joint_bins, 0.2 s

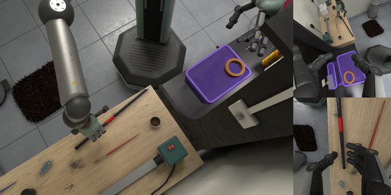R joints 93 1 -115 36 -75 23 74, 694 -99 74, 2 3 -100, 59 80 4, 22, tips 0 -21 144, 23 20 146, 0 20 146, -23 20 146. L joints 86 120 -42 144 -60 42 165, 339 327 382, 53 -48 -70, -83 -44 -33, 49, tips 0 34 145, 23 -103 129, 0 -32 147, -23 -103 129. Torso joints 682. Camera 771 132 1011, -26 -5 -97, -21 98 1

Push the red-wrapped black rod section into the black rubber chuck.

129 132 132 136 128 123 131 56 128 128 128 128 128 128 128 128 128 128 128 128 128 128 128 128 128 128 128 100 128 128 128 128 128 128 128 128 128 128 128 128 128
